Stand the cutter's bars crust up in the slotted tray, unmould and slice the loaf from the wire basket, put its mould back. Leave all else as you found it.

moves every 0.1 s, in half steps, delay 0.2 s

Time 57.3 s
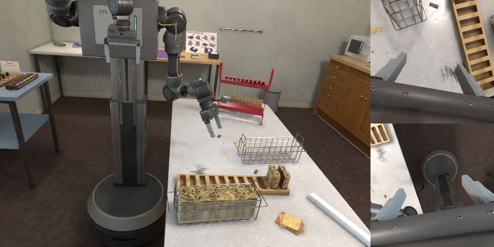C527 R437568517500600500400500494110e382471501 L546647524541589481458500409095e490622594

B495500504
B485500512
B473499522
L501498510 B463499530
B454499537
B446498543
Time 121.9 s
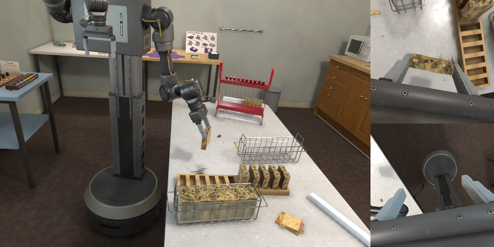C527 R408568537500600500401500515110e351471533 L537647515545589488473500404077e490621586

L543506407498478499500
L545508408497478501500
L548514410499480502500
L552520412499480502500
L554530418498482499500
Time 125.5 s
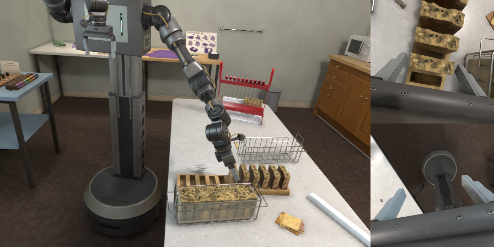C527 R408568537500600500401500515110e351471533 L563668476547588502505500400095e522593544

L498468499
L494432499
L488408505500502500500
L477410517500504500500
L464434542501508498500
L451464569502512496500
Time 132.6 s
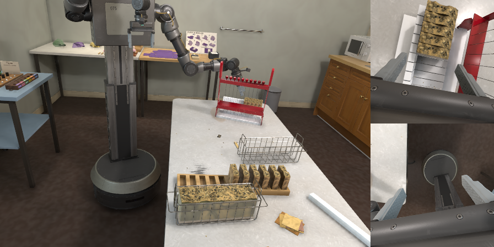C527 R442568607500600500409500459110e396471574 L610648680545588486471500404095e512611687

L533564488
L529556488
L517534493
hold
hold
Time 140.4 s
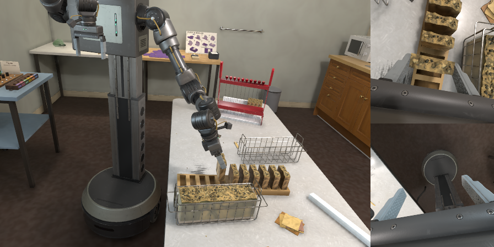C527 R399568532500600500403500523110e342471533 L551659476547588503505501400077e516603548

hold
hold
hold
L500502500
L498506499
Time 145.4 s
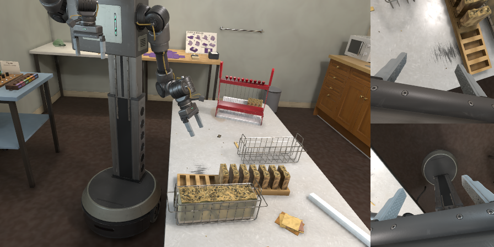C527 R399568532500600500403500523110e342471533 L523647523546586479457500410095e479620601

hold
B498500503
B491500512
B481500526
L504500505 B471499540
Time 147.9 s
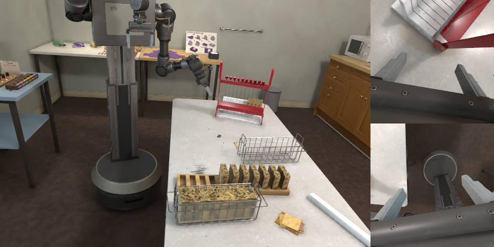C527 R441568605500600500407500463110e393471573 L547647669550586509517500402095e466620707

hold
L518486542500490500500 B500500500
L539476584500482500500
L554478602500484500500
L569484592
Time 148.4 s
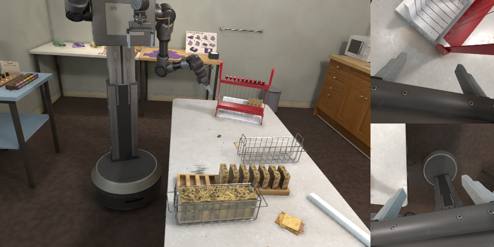C527 R441568605500600500407500463110e394471573 L551645677549586512523500403095e463621702

L591490563500506500500
L608496531502520501500
L619494503502532501500
L620492488502538501500
L619488473500540500500
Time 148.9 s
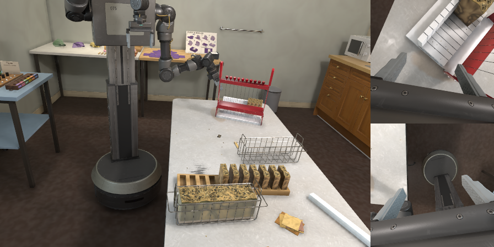C527 R441568605500600500407500463110e394471573 L574643690549587507514500401095e478623680

L612490469502540501500
L612496465501540503500
L613506463501538503500e608458536
L610524464500530500500e593460564
L597540468500522500500
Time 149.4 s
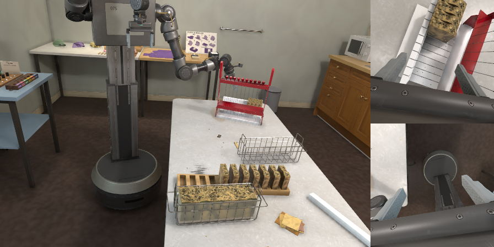C527 R441568605500600500407500463110e394471573 L603642682546588490480500402095e508615676

L557532483
L522512494500504500500
hold
hold
hold
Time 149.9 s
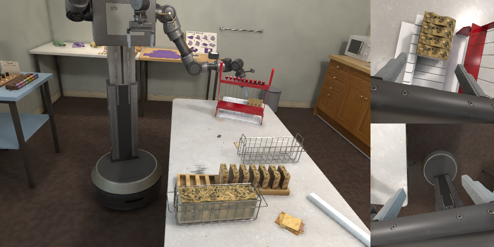C527 R441568605500600500407500463110e394471573 L616648678544588486470500405095e518609686

L514526494
L528552490
L535566489
L533560490
L519536494
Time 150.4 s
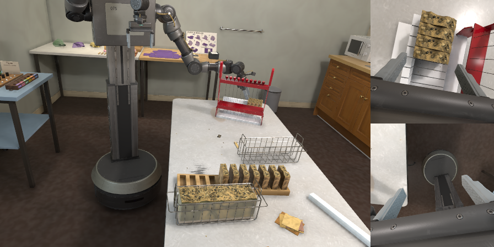C527 R441568605500600500407500463110e394471573 L621657676544589486470500405095e521607689

L506514497
hold
hold
hold
L500500500500500500470
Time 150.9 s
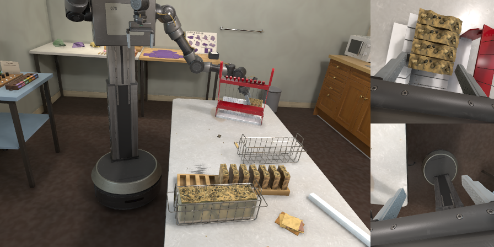C527 R441568605500600500407500463110e394471573 L623661675545588486470500405095e523605690

hold
hold
hold
hold
hold
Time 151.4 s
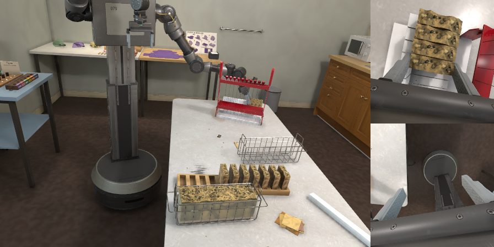C527 R441568605500600500407500463110e394471573 L623661675545588486470500405077e523605690

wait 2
L497464501
L492428502
L481402506
L463400510500496500500
L437420520501486498500
L414448529501476498500
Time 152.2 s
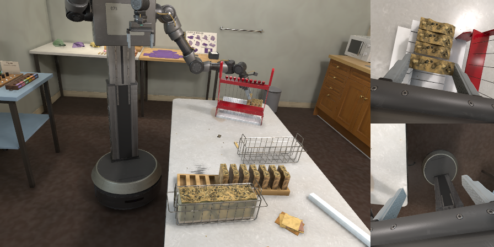C527 R441568605500600500407500463110e394471573 L620648676545588486470500404077e521607685

L399474532501470498500
L393484533499466497500
L391494534499464497500
L390498536500462500500
L392502532500462500500
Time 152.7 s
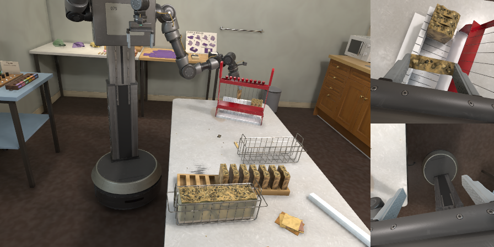C527 R441568605500600500407500463110e394471573 L598638683549587497493500400077e500618675

L390504527501462498500
L389508517501464498500
L391512505500470500500e396508567
L393520483500480500500e405500567
L402528463500490500500e420492573
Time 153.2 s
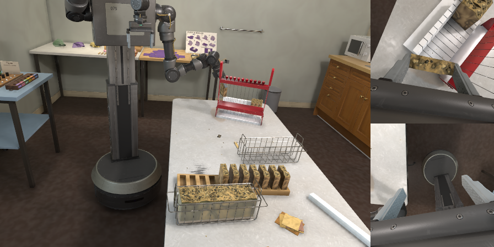C527 R441568605500600500407500463110e394471573 L568639689547587514527500404077e474623687

L407536454500502500500
L414538458497510501500
L439528474497510501500
L474512488
hold
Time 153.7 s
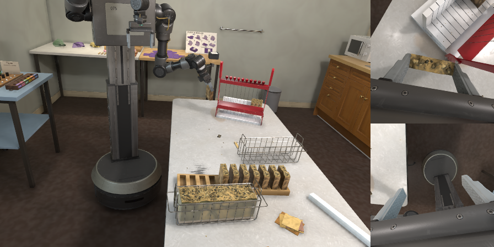C527 R441568605500600500407500463110e394471573 L546647681548587514527500404077e459619707

hold
hold
B502500497
L497498501 B508500489
B516500477
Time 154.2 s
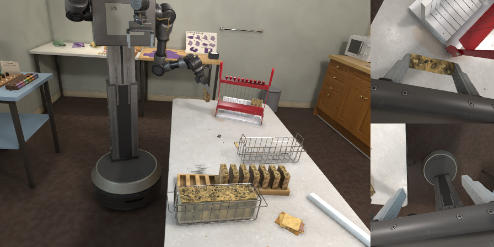C527 R441568605500600500407500463110e393471573 L546647680548587513526500403077e459619707

B525499464
L501500489 B533499453
R499502490 B540498443
B546497435
L497496496 B550497428
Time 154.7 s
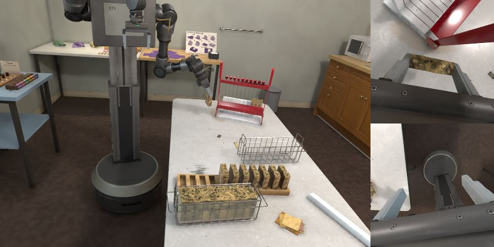C527 R436568590500600500403500474110e384471562 L549647652549587507515500401077e468619686

L496496498 B553497425
R496500500 B556496420
B555496420
B555496420
B552496426
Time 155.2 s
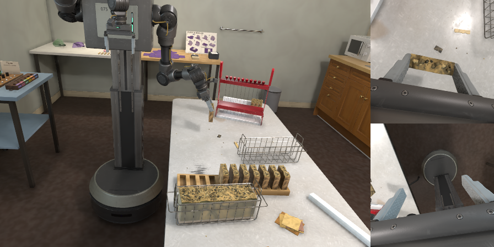C527 R419568557500600500400500501110e360471544 L545647586549587493487500401077e475619639

B548497431
B543497440
B536498449
B529498458
B520499472
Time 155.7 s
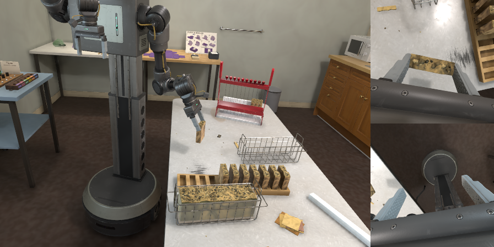C527 R395568532500600500404500526110e336471535 L524647528546587482463500407077e471619600

R503498506 L503498506 B512499484
R506498506 L504498509
R506498506
hold
hold
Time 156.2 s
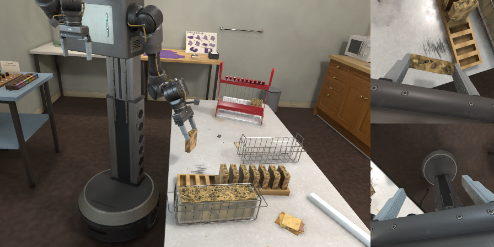C527 R387568525500600500406500533110e331471533 L516647514545587479457500410077e468619592

hold
L516502458501486498500 B500500500
L536506421501474498500
L550508399500466500500
L548510399500464504500
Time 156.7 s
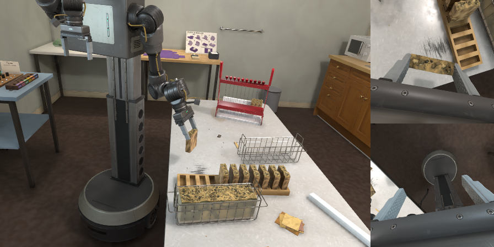C527 R387568526500600500406500533110e331471533 L518647509547586481462500408077e477620583

L546508398501462503500
L543512403499464502500
L550524411499468502500
L557538424498472504500
L554548450498482504500
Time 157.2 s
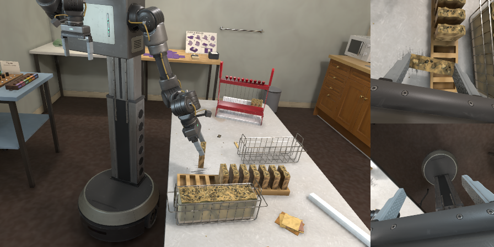C527 R388568526500600500406500533110e331471533 L530651484548588497493501400077e495615555

L546550473499490502500
L524532493
L507510499
hold
L497498501498500499500
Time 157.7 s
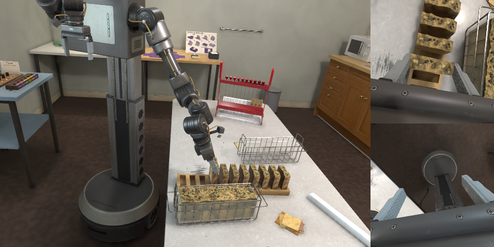C527 R388568526500600500406500533110e331471533 L541661474547588503505501400077e506609547

hold
hold
L500502500
L501504503
L503508504
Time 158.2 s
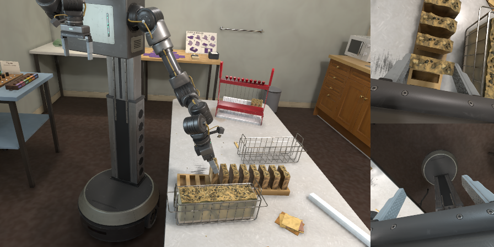C527 R388568526500600500406500533110e331471533 L541661474547588502505500400077e506609547

L504508502
L502510501500498500500
L502512501
L499512502
L497510501
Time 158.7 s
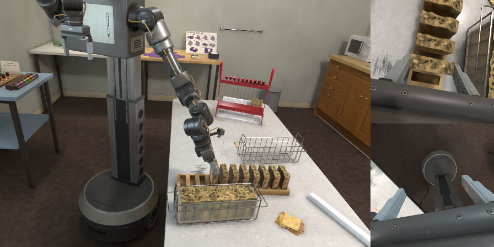C527 R388568526500600500406500533110e331471533 L542664475547588503506500400077e507608547

L497510501
L500510500
L500510500
L500510500
L500508500
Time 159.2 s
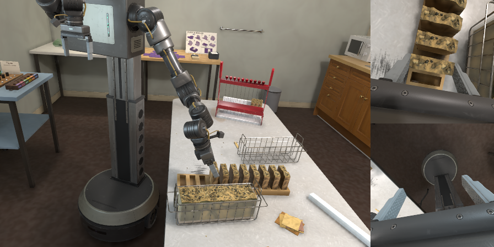C527 R388568526500600500406500533110e331471533 L542667475547588503506500400077e508607547

hold
hold
L499500502500500500518
hold
hold
hold
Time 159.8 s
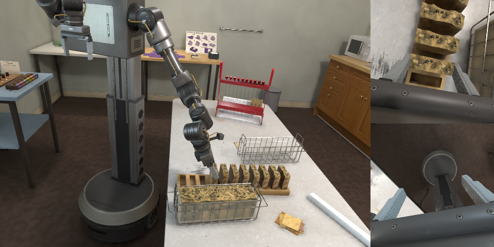C527 R388568526500600500406500533110e331471533 L542669475547588503506500400079e509607547

hold
hold
L498464499
L494428499500502500500
L486406504500504500500
L475408516501506498500e439532499
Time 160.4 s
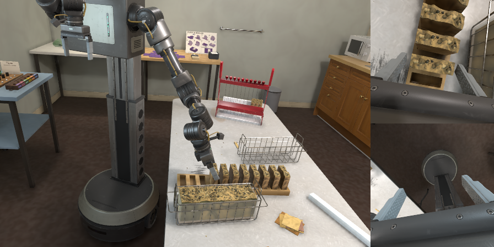C527 R388568526500600500406500533110e331471533 L542664475547588503506500400095e506609548

L460434544500516496500e437536532
L447470569500528491500e446536575
L440494586500536491500
L441500589500536491500
L442498591500536496500
